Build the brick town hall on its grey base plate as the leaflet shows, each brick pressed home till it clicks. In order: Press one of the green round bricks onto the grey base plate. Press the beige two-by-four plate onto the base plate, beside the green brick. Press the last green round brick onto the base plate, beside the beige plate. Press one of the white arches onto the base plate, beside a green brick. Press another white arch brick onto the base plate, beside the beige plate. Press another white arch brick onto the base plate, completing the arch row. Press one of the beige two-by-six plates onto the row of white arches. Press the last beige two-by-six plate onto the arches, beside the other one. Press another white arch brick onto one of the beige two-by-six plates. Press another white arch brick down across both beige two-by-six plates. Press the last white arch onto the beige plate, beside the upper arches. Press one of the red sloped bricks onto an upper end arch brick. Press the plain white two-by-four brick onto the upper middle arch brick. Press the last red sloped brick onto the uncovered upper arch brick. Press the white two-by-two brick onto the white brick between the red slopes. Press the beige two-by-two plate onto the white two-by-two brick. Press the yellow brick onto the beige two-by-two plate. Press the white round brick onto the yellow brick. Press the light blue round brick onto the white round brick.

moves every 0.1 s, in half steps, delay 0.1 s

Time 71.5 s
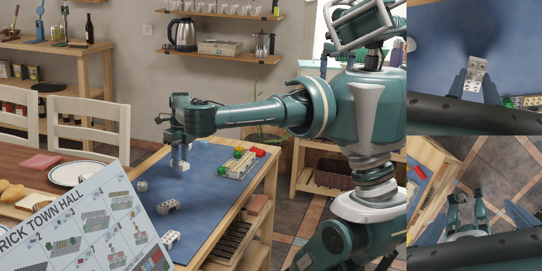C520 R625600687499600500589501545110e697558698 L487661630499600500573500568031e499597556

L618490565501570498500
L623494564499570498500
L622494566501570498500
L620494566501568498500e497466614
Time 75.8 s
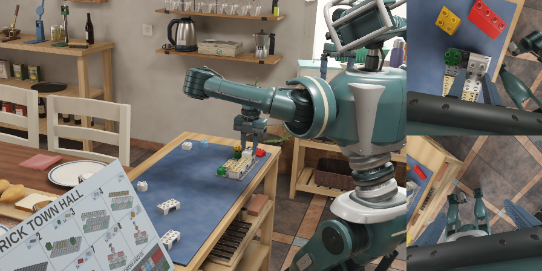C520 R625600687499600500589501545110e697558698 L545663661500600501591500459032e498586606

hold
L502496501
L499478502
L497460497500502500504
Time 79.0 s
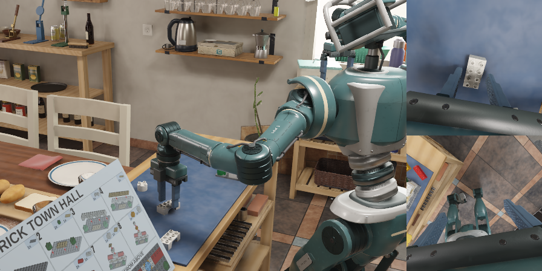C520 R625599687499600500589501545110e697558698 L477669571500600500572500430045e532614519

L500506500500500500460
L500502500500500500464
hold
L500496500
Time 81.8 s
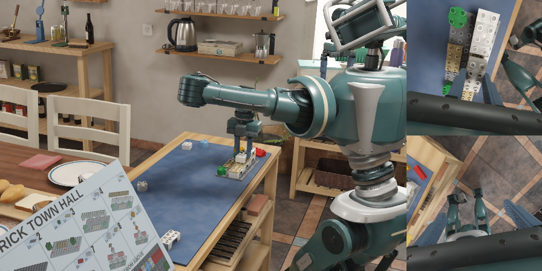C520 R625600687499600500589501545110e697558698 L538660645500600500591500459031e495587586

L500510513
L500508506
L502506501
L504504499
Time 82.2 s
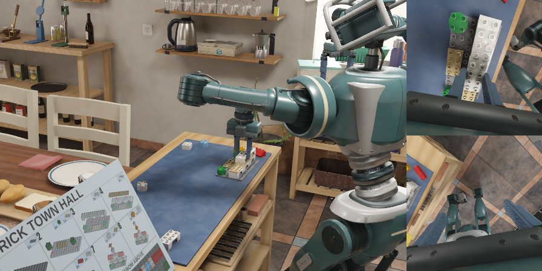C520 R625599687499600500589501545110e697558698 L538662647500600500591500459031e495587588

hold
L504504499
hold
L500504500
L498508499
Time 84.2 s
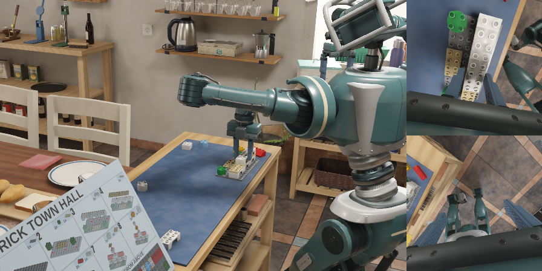C520 R625599687499600500589501545110e697558698 L538663647500600500591500460038e495588589

L500478500
L495460494502500501505
L477462466
L456478430500502500505
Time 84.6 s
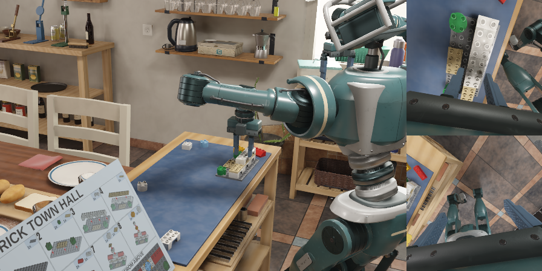C520 R625599687499600500589501545110e697558698 L538658647500600500591500459043e495586587

L440490402
L432496387
L430500379
L431504377499502502500e588594339
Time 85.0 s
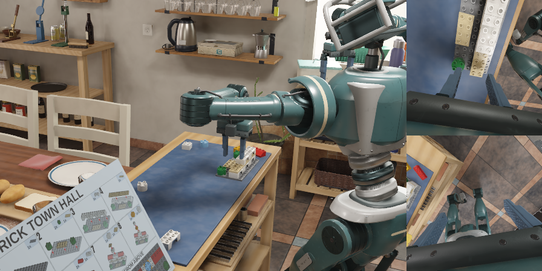C520 R624599687499600500589501545110e697558698 L527655628500600500591500459048e498595559

L431506377
L435508378e616566380
L434508372e617522397
L434506372e609492416
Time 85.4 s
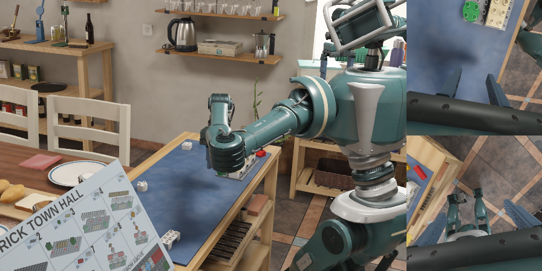C520 R624600687499600500589501545110e697558698 L513656603500600501591500458048e520612528

L435506370498502501500e603470429
L437506370e591468446
L437504368e578480463
L439504369e564494475
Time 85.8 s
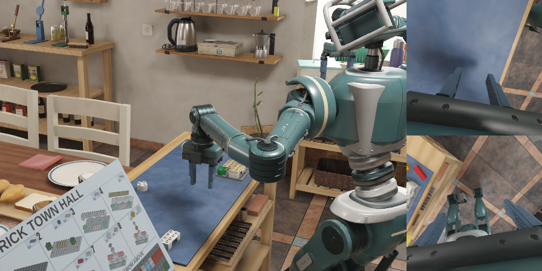C520 R625599687499600500589501545110e697558698 L500658576501600501590500457048e541609513

L442506368498502501500e551496482
L444508368e537496488
L446510369e523492492
L450514374e514496496
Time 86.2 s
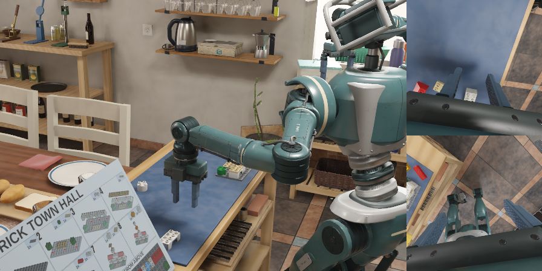C520 R625599687499600500589501545110e697558698 L489659549501600501590500456048e553608509

L462516399498502501500e507500498
L473518429
L484512462
hold
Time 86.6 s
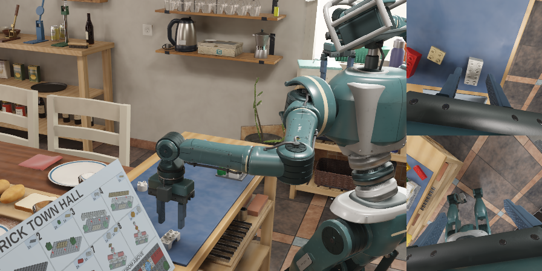C520 R625600687499600500589501545110e697558698 L481662528501600501590500456048e554608508

hold
hold
L499514502
L501530502499498502500
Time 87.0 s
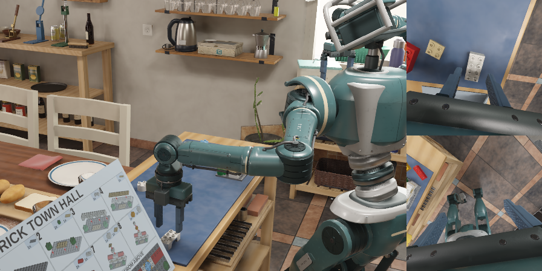C520 R625599687499600500589501545110e697558698 L480663526500600500590500456048e554607508

L501538502
L500536500500500500497
L500526500
L500514500500500500460
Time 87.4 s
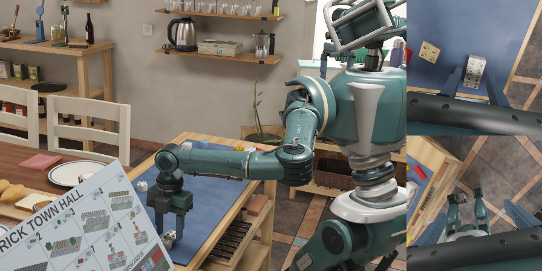C520 R625599687499600500589501545110e697558698 L481669526500600500590500456045e554609509

L500504500500500500460
L500502500500500500464
Le502506501
L500498500
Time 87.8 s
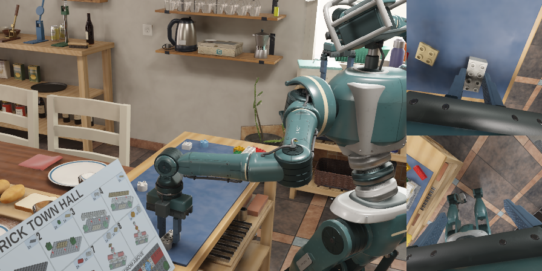C520 R625600687499600500589501545110e697558698 L481671526500600500590500456031e554609509

L500480500
L500460506
L509458538e498492499
L518470579e493500502
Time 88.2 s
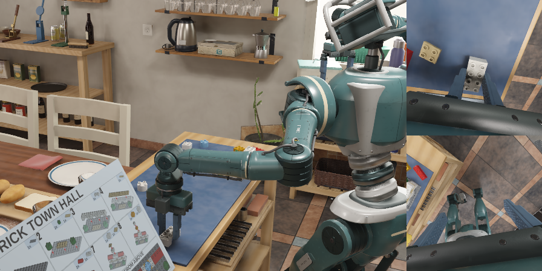C520 R625600687499600500589501545110e697558698 L481667527500600500590500456031e554608509

L525480610502498501500e486502504
L533484627e475502507
L539488633e463504512
L544492632e453506517
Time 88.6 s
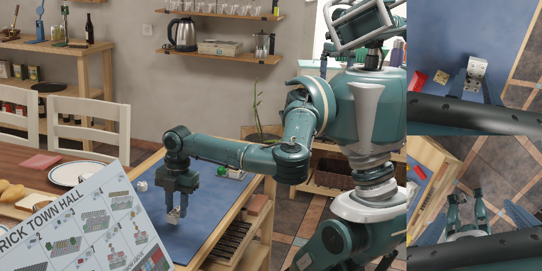C520 R625600687499600500589501545110e697558698 L485662547499600500590501457031e551608509

L550494632501498498500e444502521
L554494631e434496526
L558494626e424498538
L560494625e418498544
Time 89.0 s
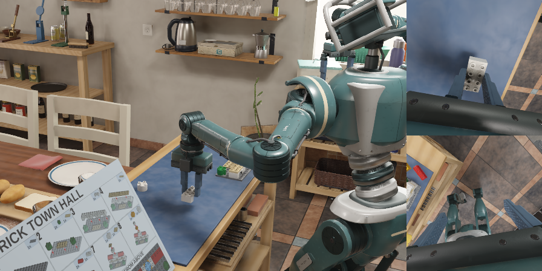C520 R625600687499600500589501545110e697558698 L495660574499600499591500458031e539609514

L565494622502498499500e409490558
L570494621e402482575
L575496617e399476593
L578496615
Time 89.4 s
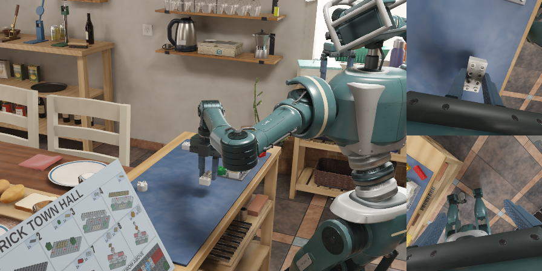C520 R625599687499600500589501545110e697558698 L508659600499600499591500458031e521607526

L582500610501498498500
L579504603
L566508580
L548510556
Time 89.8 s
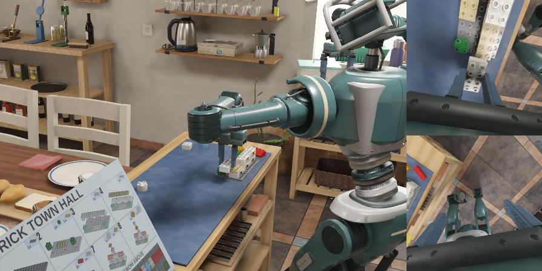C520 R625600687499600500589501545110e697558698 L525659623499600499591501459031e501598552

L524508530
hold
hold
hold
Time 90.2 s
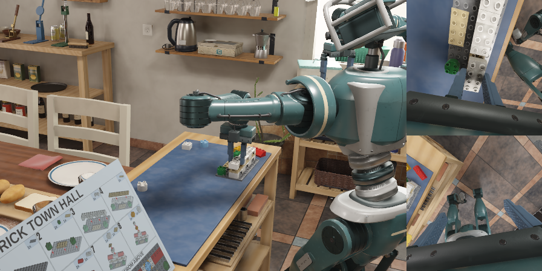C520 R625600687499600500589501545110e697558698 L531660631499600500591500459031e497595565

L503504505
L507508511
L505510510
L502508507
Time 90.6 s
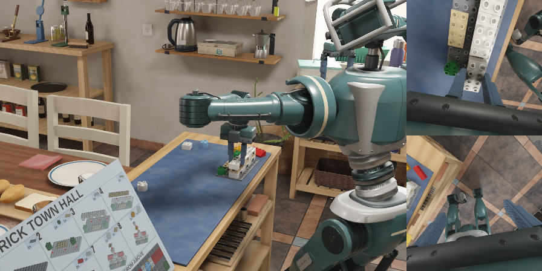C520 R625600687499600500589501545110e697558698 L532661632500600500591500459031e496595566

L499506504
L497504503
L494504505
L493504504
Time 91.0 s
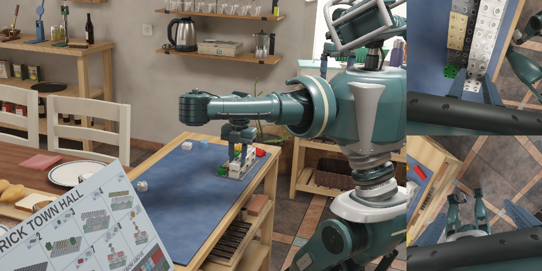C520 R625599686499600500589501545110e697558698 L532662632499600499591500459031e496595568

L498504501
L501504498
L501508498
L499512496
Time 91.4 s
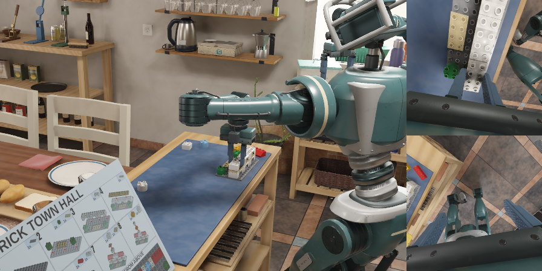C520 R625600687499600500589501545110e697558698 L531662633499600500591501459031e496595568

L499516496
L497518495
L497520495
L498524493
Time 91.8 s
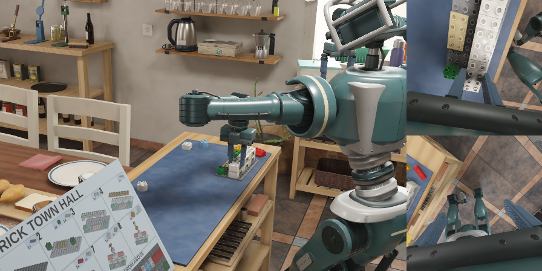C520 R625599687499600500589501545110e697558698 L531663633499600500591501459031e496595567

L498526493
hold
L498528493
hold
hold
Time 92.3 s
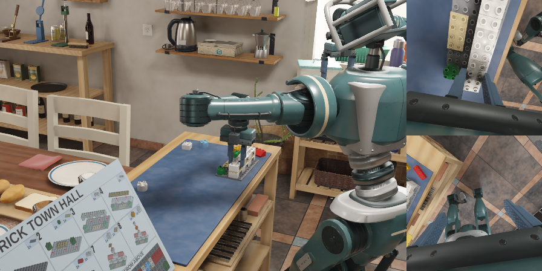C520 R625600686499600500589501545110e697558698 L531663633499600501591501459031e496595567

L499514496
L501502498498500499510
L501500498498500499507
hold
hold
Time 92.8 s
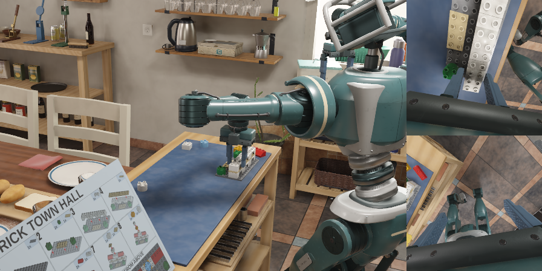C520 R624600687499600500589501545110e697558698 L531663632500600500591500459038e496595567

L500496500
L500478500
L503462505500496500505
L516462536500476500500
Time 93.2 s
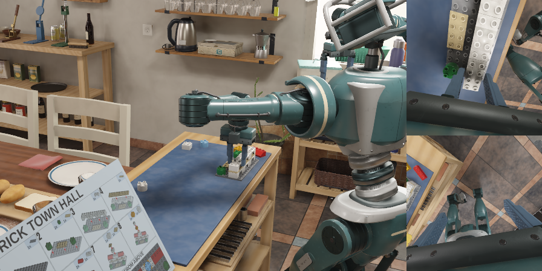C520 R624599687499600500589501545110e697558698 L532661632500600500591500459038e496595567

L532472572500452500506e489464597
L547484602498434499500e496460639
L553490616498422499500
L557498622500418500500
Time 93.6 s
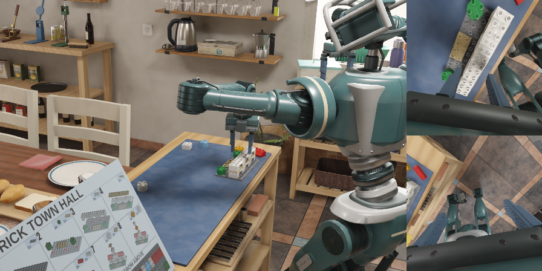C520 R625600687499600500589501545110e697558698 L537655645500600500599500488048e495589584

L557506624500418500500
L557518622502420501500
L554530612502424501500e553506616
L538540582502444501500e542512582
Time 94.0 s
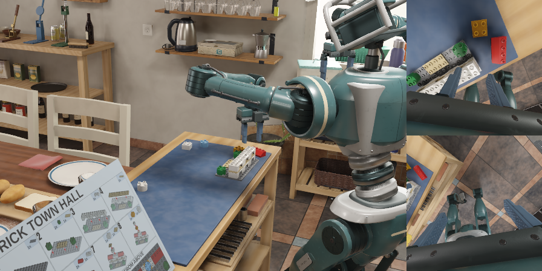C520 R625599687499600500589501545110e697558698 L549656671500600499590501544048e502587615

L522542551502466501500
L508528521502484501500
L502512507
hold
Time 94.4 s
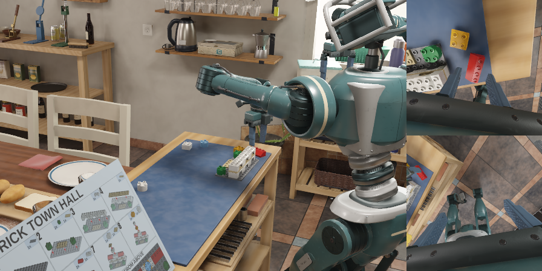C520 R625600687499600500589501545110e697558698 L555663683499600500573501568048e509589627

hold
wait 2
L501518498
L501534498
L501544498
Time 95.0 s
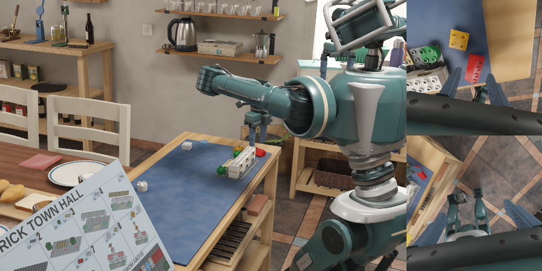C520 R625599687499600500589501545110e697558698 L555664683499600500573500568048e508590627

L501540498500500500497
L501530498
L500516500500500500460
L500506500500500500460
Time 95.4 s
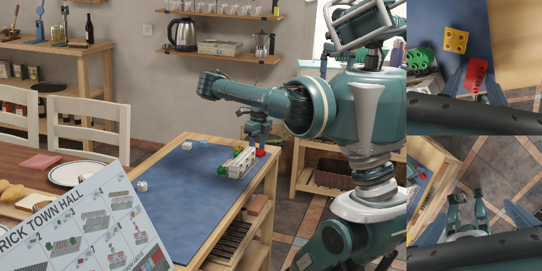C520 R625600687499600500589501545110e697558698 L555672683499600500573500568045e509594628

L500502500500500500464
L500500500
L500496500
L500478500
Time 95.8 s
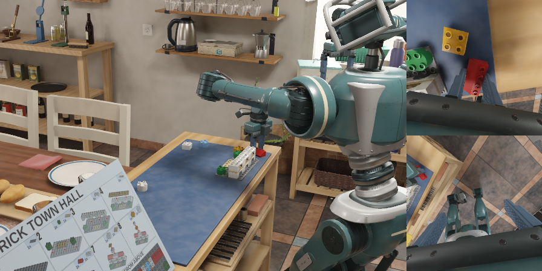C520 R625599687499600500589501545110e697558698 L555673683499600500573500568031e509594629

L498456499500502500500
L495436490500516500500
L490424478501536498500
L482434463500558500500
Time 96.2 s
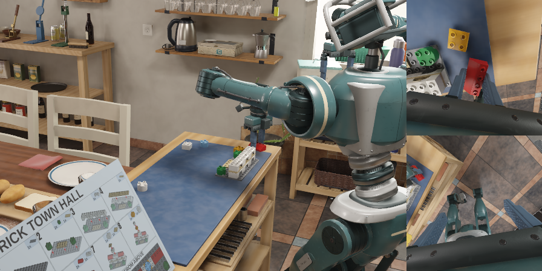C520 R625600687499600500589501545110e697558698 L555665682499600500576500565031e508591627

L475454453500574500500e474476448
L474478448498580499500e473488446
L474492448498582499500e474498446
L474502448500582500500e475506444
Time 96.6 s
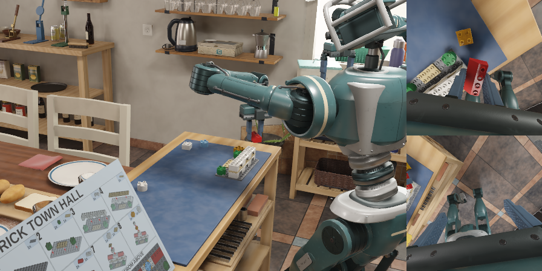C520 R625599687499600500589501545110e697558698 L550654673500600500598500522031e503586616

L475508453500576500500e478508447
L481514461500562500500e485508460
L487516473500544500500
L494510486500524500500
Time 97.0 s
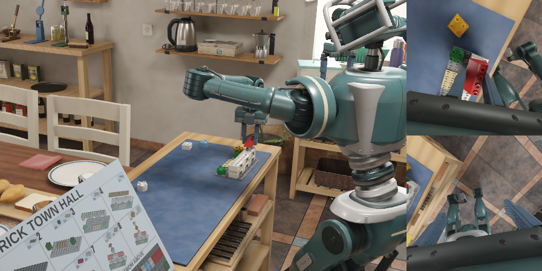C520 R625600687499600500589501545110e697558698 L545656663500600500595500470031e498587606

L497504495
hold
hold
L501506502
